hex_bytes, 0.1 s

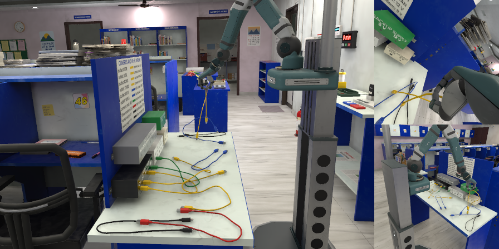R 104 247 1812, 6 99 14, -91 0 41, 0, tips 18 39 107, 19 52 108, 7 45 63. Base. Camera 546, -1 24 97, 100 3 0

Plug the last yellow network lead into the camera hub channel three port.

800800800800800800FFF800800800800800800800800800800800800
